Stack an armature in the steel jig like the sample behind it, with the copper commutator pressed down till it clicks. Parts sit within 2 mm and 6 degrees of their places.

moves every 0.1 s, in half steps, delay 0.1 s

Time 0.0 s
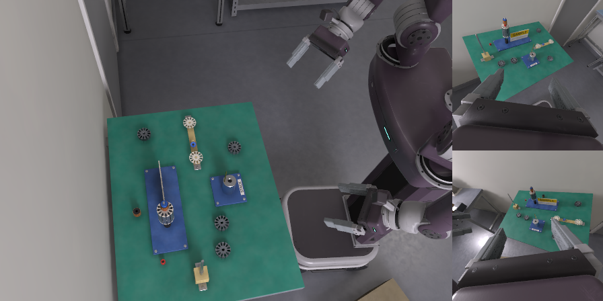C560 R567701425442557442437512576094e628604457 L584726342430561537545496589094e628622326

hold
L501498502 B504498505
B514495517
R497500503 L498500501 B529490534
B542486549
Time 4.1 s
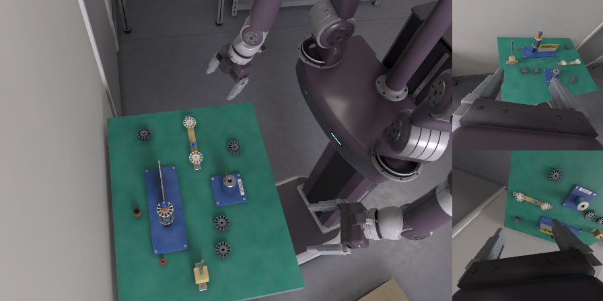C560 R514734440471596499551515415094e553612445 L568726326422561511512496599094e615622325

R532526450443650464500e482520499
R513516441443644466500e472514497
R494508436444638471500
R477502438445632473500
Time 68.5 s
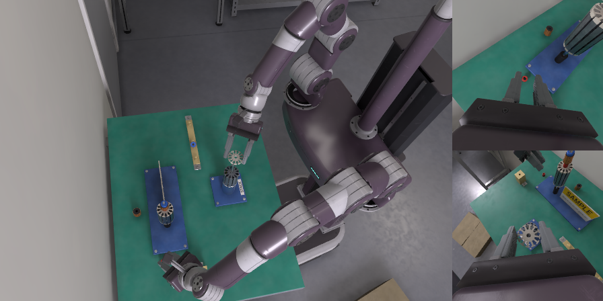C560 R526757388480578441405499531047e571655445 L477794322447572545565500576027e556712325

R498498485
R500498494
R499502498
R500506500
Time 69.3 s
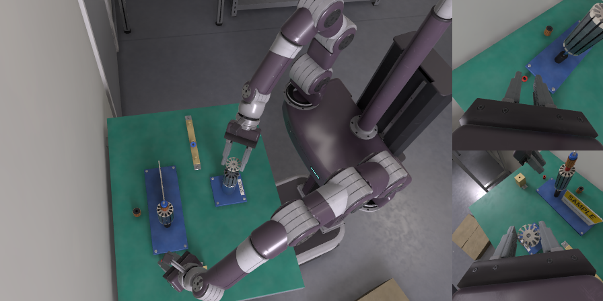C560 R525759384479578441405499532047e568657442 L477794322447572545565500576027e556712325

hold
hold
hold
R501510502 L492510506
R501524502 L482522512500498500500
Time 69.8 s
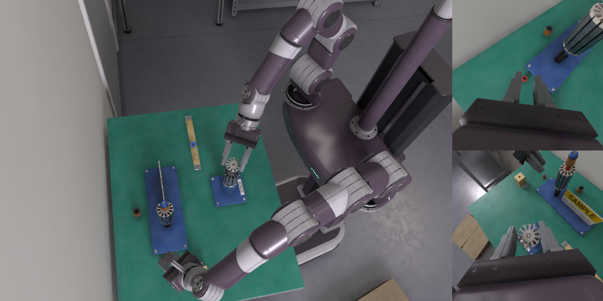C560 R525760384480578441405499532047e568657442 L477794322447572545565500576027e556712325

R499538502e474520483 L479530515
R501544504e469522477 L482528512
R501538502e470518480 L490526508500498500500
R501526502 L495522505
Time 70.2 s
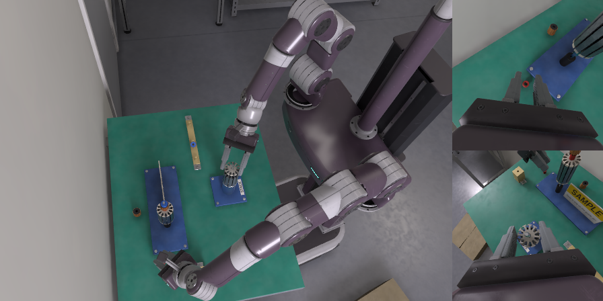C560 R524768385480578441405500532047e564661439 L473801324447572545564500576027e554719327

R502514501 L499516504
R501512502 L499514502
R501508502e488504491 L499510502
R502506501e487502493 L499506502
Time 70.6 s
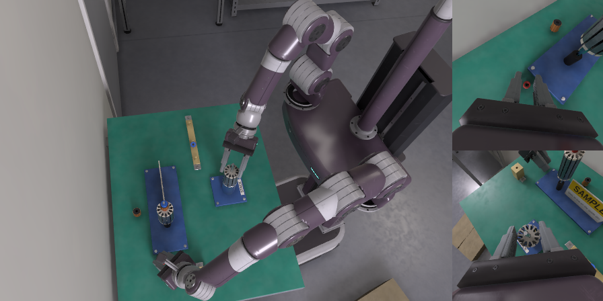C560 R524772385480578441405500532047e561664437 L472805325447572545564500577027e553723327

Re493500496
hold
hold
R501500502500500500516 L502498501500500500473
hold
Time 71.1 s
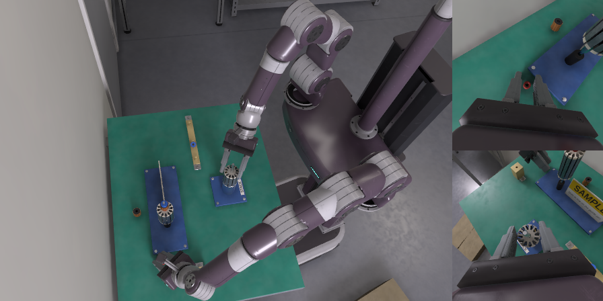C560 R524772385480578441405500532047e559664436 L472805325447572545564500577027e553724327

hold
R502498501
hold
hold
R507494514 L503480503
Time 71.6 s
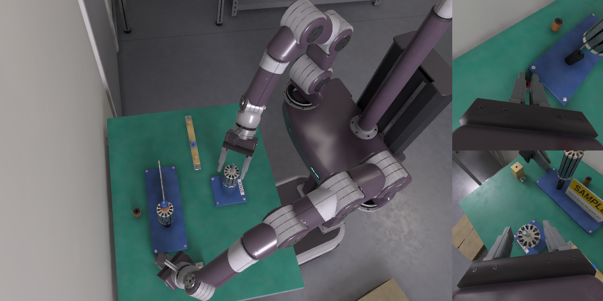C560 R525772385480578441405500532063e559664436 L472805325447572545564500577014e553724327

R512488532 L505462503
R515482554 L515450512
R508478564500500500473 L529446524498500499500
R479476555499498502500 L542450536500496500500
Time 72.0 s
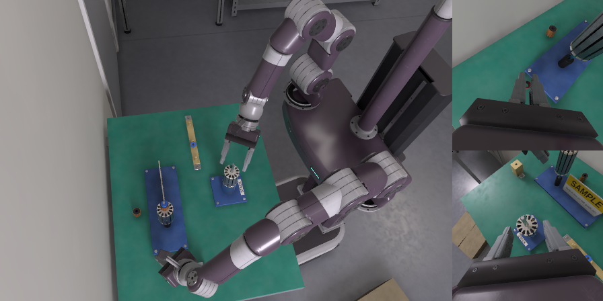C560 R526770392480578440405500532063e562662440 L474798326446572544564500577014e553717328

R450476541498496501500 L555456543500494500500
R422478529498494501500 L567456553501494498500
R405476524498494501500 L577450562501494498500
R396476524496494501500 L583446568501494498500
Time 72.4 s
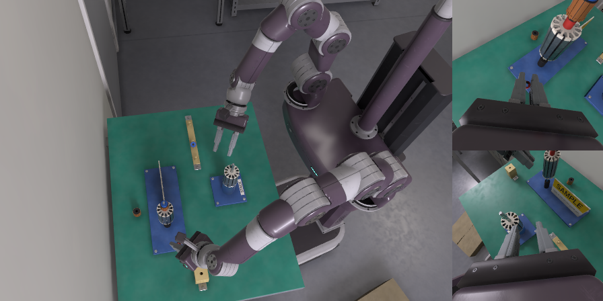C560 R515765400481576438404500529036e557659445 L485788335444572541560501580014e559698332

R395478520496494501500 L587446569501494498500
R394488509496494501500 L585448568502494499500
R392496494495494503500 L585448568502494499500
R396510477495494503500 L584448566501492498500
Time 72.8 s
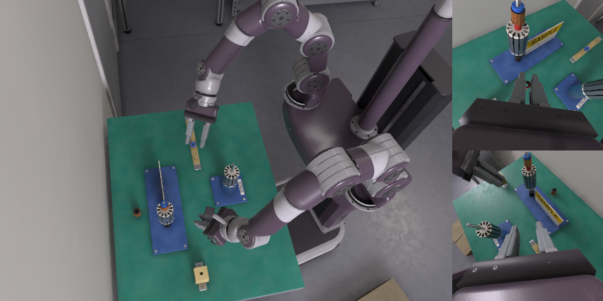C560 R493762403485574435403501524036e544662447 L503777349441572537555501584014e570680342

R405522460495494503500 L582448565501494498500
R417536447493494504500 L584446566502494499500
R428544435493494504500 L584446566502494499500
R440550428493496504500 L580450565502492499500
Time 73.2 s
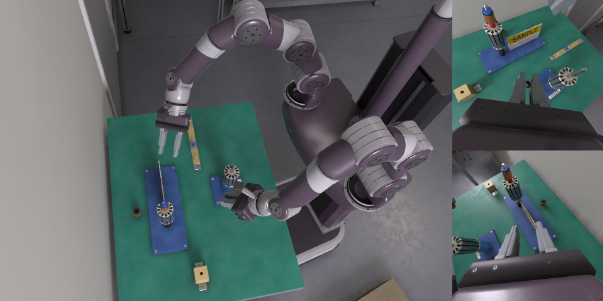C560 R474768395488572431402501518036e528673443 L520766362439572534549501587014e586666353

R446554422493496502500 L574454563501490498500
R450554423495496503500 L563462560
R453552426495494505500 L549470556502498501500
R459548435493496504500 L530480543502500501500
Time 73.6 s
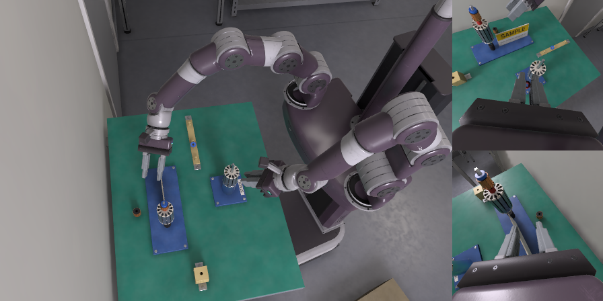C560 R462779379491569428401501514036e516689435 L534757375437572530544501590014e606658363

R467542446493496502500 L515490529
R468538456 L506496518501500498500
R471536461 L501496511
R478526474497500503500
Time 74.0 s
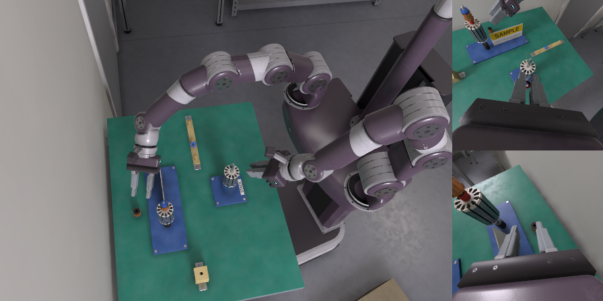C560 R455789369493567426401501510036e511705429 L536755380438572530543501590014e611656366

R488514484
R494506492
hold
R501500498
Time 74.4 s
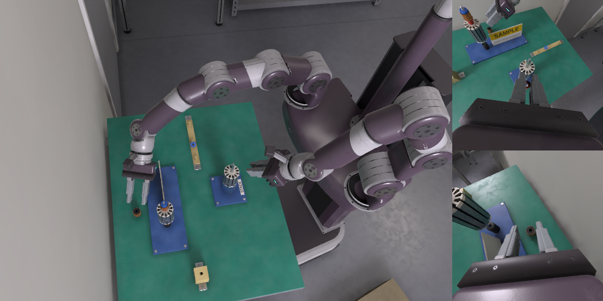C560 R452792366492566425401500510036e509713427 L536755381438572530543500590014e612656366

hold
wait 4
L504500499
hold
hold
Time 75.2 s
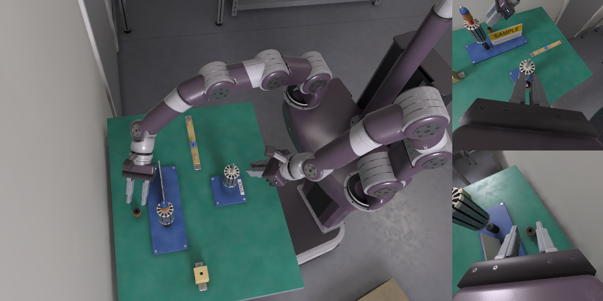C560 R452792366492566425401500510036e509713427 L537755380438572530543500590014e611656366

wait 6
L490498506
L476498512
L457498522
L445498529501500502500
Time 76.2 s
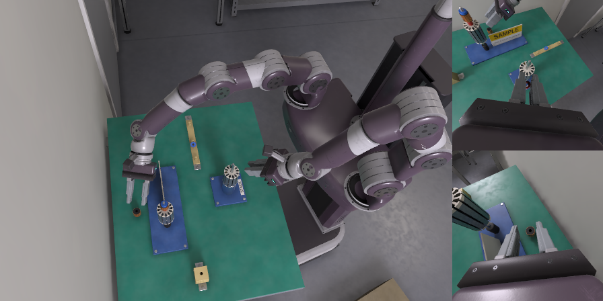C560 R452792366492566425401500510036e509713427 L534755381438572530544500590014e609656366

L449498528
L461498521
L478498513
L490498508
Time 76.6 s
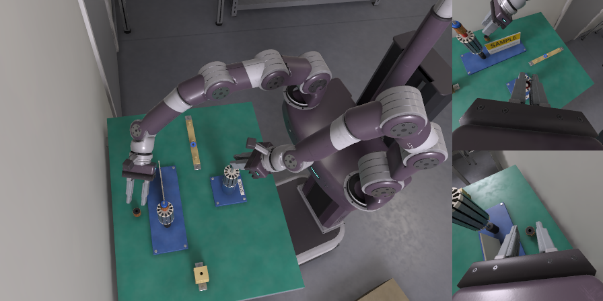C560 R451792366492566425401500511036e509713427 L524755387437572530544500590014e602658367

L495498503
L498502501
L500504500
L502506501
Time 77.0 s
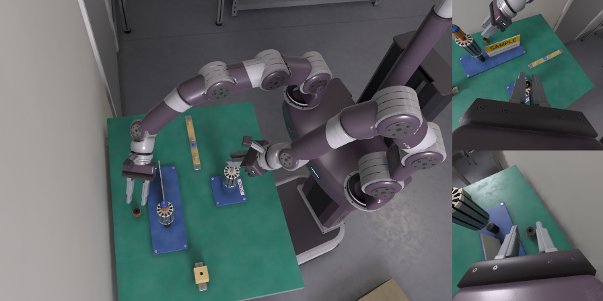C560 R452792366492566425401500510036e509713427 L522756388437572530543500590014e600659368

L502506501
L502508501
hold
hold
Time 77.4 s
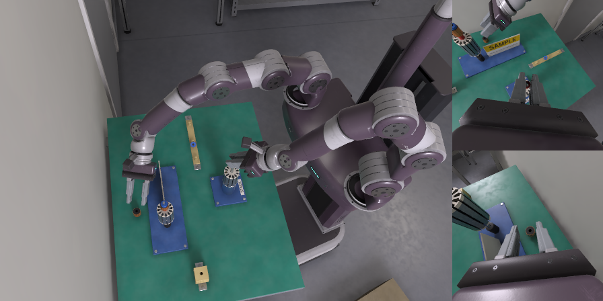C560 R452792366492566425401500510036e509713427 L521758388437572530544500590014e599660368

hold
R500510492 L502514501
R498522483 L502530501
R495530478 L502544501
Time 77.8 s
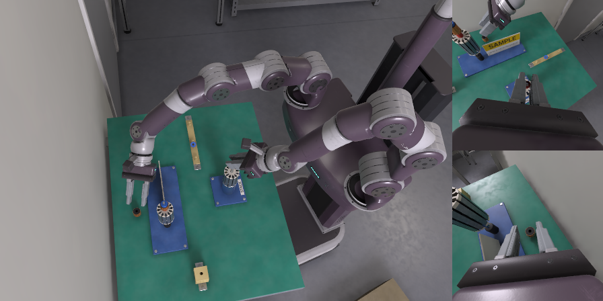C560 R451794364492566425401500510036e509714427 L522760388437572530544500590014e598661368

R495528480500500500500 L502546499
R499526487 L504538499
R502522494 L504522501
R501518498 L504510501
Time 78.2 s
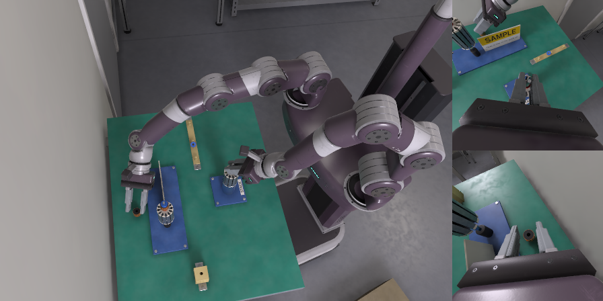C560 R450800361493566426401500510036e508722425 L521769388437572530544500590014e593667368

R502518499 L504504501500500500516
R502516499 L502502501
R502516499
R502510499
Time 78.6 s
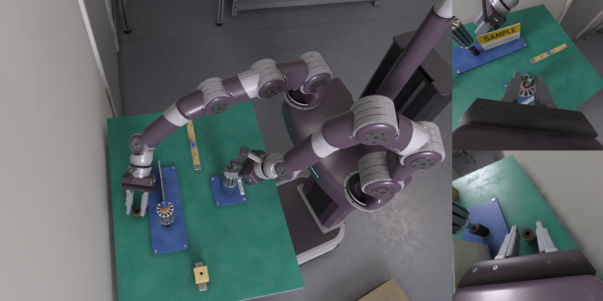C560 R450804361492566425401500510036e508726424 L522770388437572530544500590030e592668368

R502504499
hold
R502498501
R502498501500500500464
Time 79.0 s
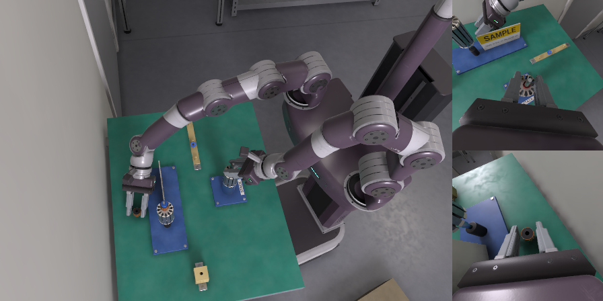C560 R450805360492566425401500510036e508728424 L522770388437572530544500590030e592668368

hold
hold
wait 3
R502480501 L514494493
R503462503 L530488487
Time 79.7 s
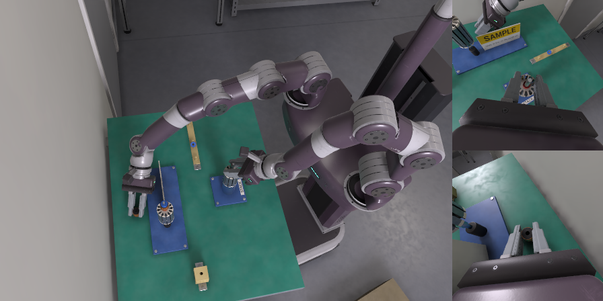C560 R450805360492566425401500510023e508728424 L522770388437572530544500590030e592668368

R507444506 L548482475
R511432511 L553480464
R517416521500500500500 L531486452501494502500
R523408531500502500500 L501498442503488505500
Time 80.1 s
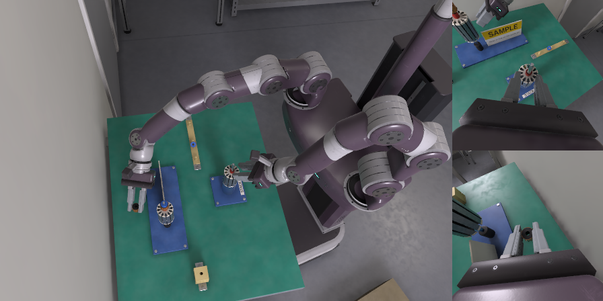C560 R451795362492566425401500511023e509717425 L530767383437571530544500590030e599664366

R529400539 L469504428504484509500
R534398542501502498500 L456508418503480511500
R546402543 L460508425502482509500
R559410544501500498500 L470504442500486506500
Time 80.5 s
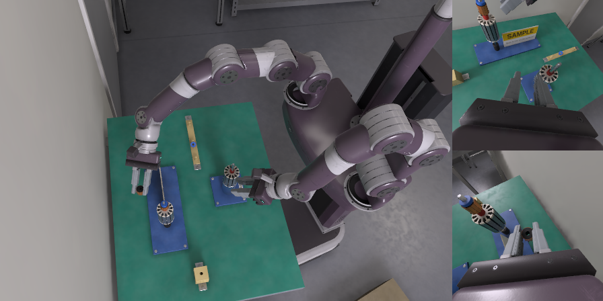C560 R456775369490566425401499513023e514695430 L525767369430567526534500594030e596666361

R574422549501500498500 L482502460501492504500
R584438549501502498500 L490500477499494504500
R595456548 L495498488
R603470548501500498500 L497498495499498502500
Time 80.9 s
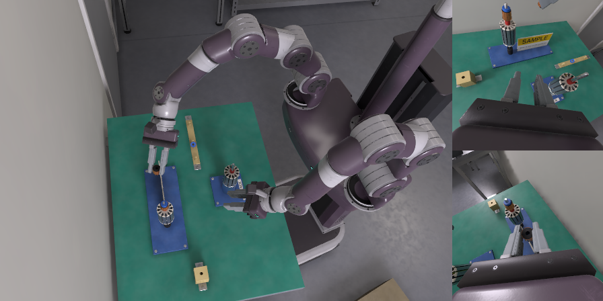C560 R470760379488566425401499515023e527675436 L520768360427564522528500596030e593669357

R608484545501500498500
R609492541501502498500
R610496539
R611498542
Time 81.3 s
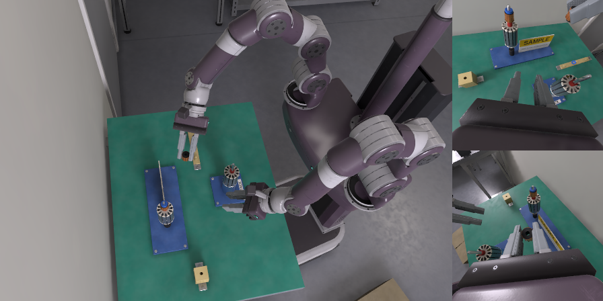C560 R492756388487566426401499517023e542664442 L520768359426564521527500596030e592669356

R609498541502502499500
R608498537
R598498528
R581496515501500498500
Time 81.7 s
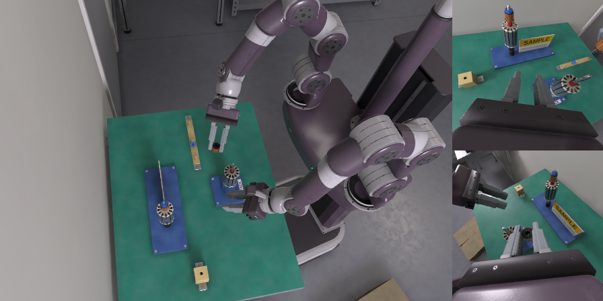C560 R514755396485566426402499519023e557657447 L520768359426564521527500596030e592669356

R555496504
R533498499
R517498498
R509498498
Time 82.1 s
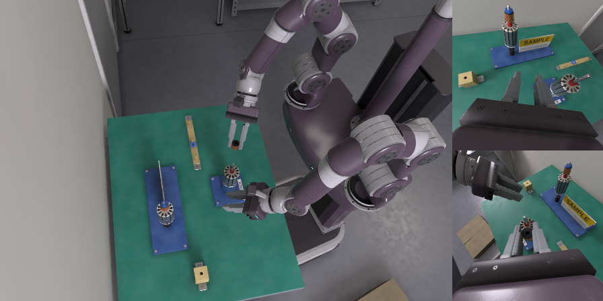C560 R527755398485566427402500519023e567655449 L520768359426564521527500596030e592669357

hold
hold
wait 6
R498500485
R495500465
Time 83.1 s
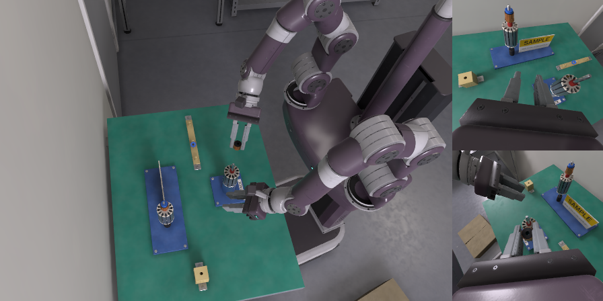C560 R528755398486566427402500519023e567655449 L520768359426564521527500596030e592669357

R494500451
R493500447
R495500457498500501500
R497500472
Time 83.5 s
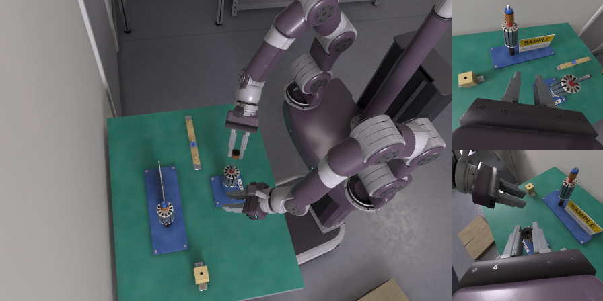C560 R526755389486567427402500519023e565656445 L520768359426564521527500596030e592669357

R499500487
R501502496
R500504500
R500508500
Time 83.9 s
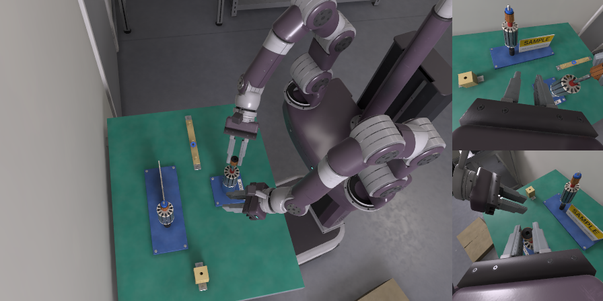C560 R525756385486566426402500519023e564657443 L520768359426564521527500596030e592669357

R502508501
R502506501
R502504501
hold
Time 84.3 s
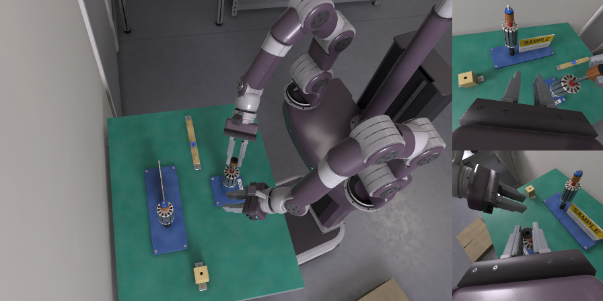C560 R525757385486566426402500519023e563658443 L520768359426564521527500596030e592669357

hold
hold
R499512502
R499526502
R499534502
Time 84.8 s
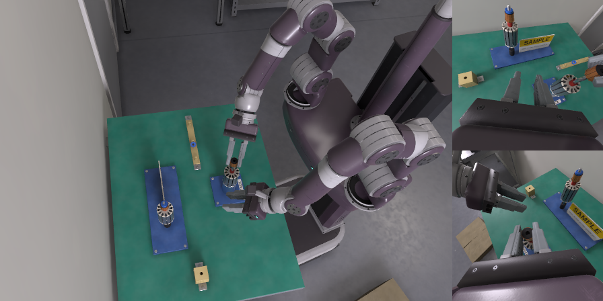C560 R525759385486566426402500519023e562659442 L520768359426564521527500596030e592669357

R499532502
R501526502
R504520501
R502516501
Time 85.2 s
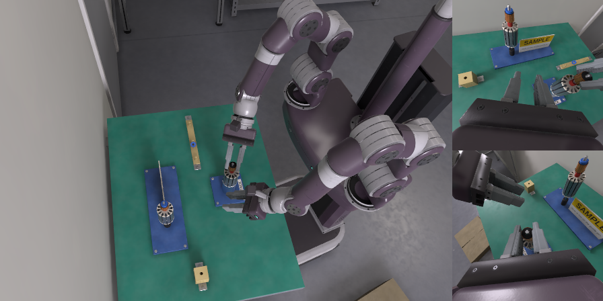C560 R525765385486566426402500519023e557663440 L520768359426564521527500596030e592669357

R502514501
R501518502
hold
R502518501
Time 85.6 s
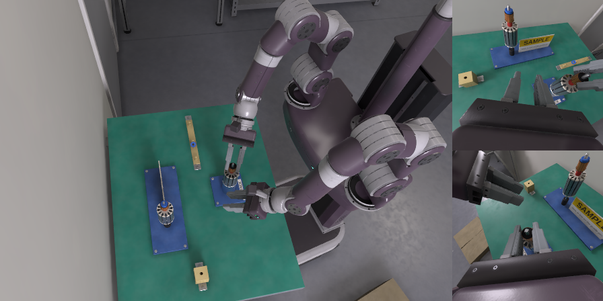C560 R525767385485565425402499519023e555665439 L520768359426564521527500596030e592669356

hold
hold
hold
R502510501
R502506501
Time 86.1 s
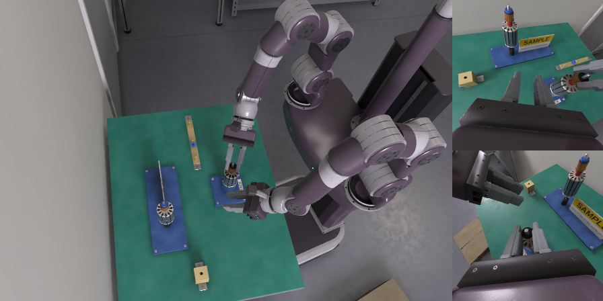C560 R525767385485564425402499519023e555665439 L520768359426564521527500596030e592669356

R500500500
R502496501
R502496501 L502498501
hold
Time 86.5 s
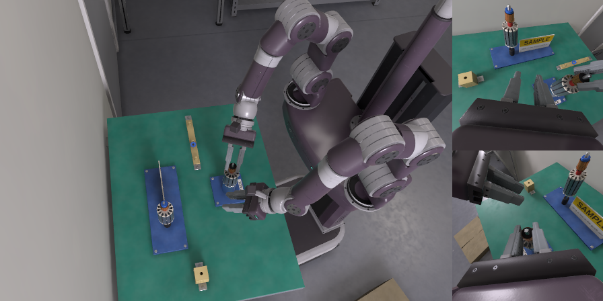C560 R525767385486566426402500519023e556664439 L520768359426564521527500596030e592669357

hold
hold
R502498501
R502500501500500500516
hold
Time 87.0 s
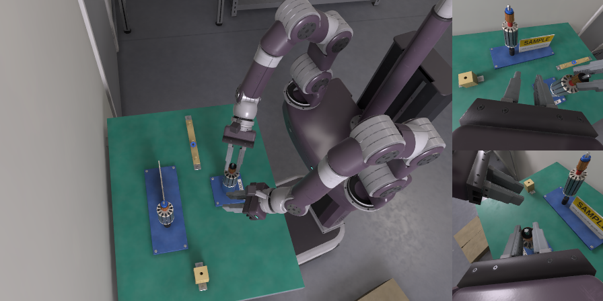C560 R525767385486566426402500519023e556664439 L520768359426564521527500596030e592669357

hold
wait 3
R504494518
R507488537
R507486560
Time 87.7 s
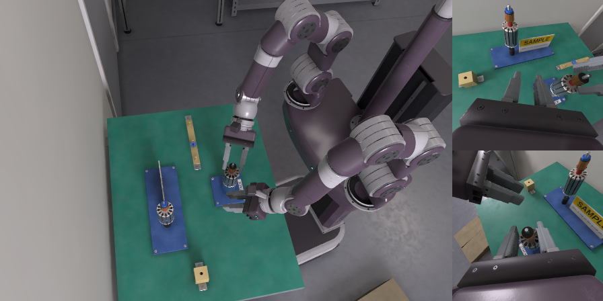C560 R525767386486566426402500519039e556664440 L520768359426564521527500596030e592669357

R504488571502500499507
R496498561507498498500
R485512542513496499500
R468528535521494499500
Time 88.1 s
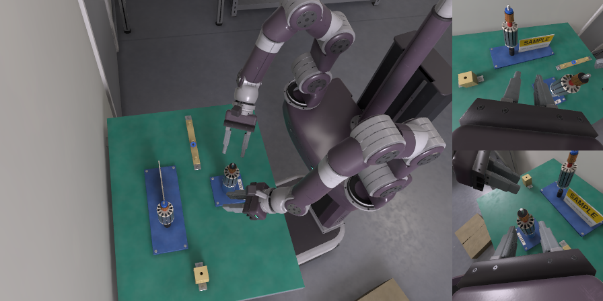C560 R526764399486567427402500519046e557661447 L520768359426564521527500596030e592669356

R454540542528494497500
R438552554534492497500
R430560562536492497500
R429562564536492497500
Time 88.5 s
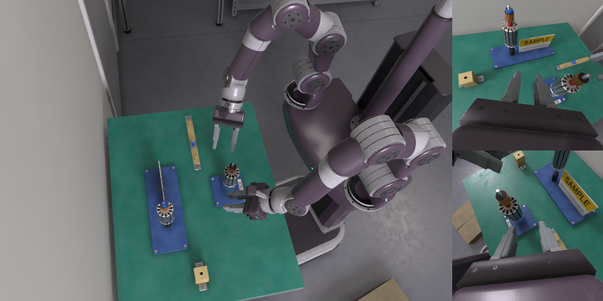C560 R517772407491579439401499513046e548663447 L520768359426564521527500596030e592669356

R437556558536492497500
R451542543533492499500
R468530529529494499500
R475524524525494500500
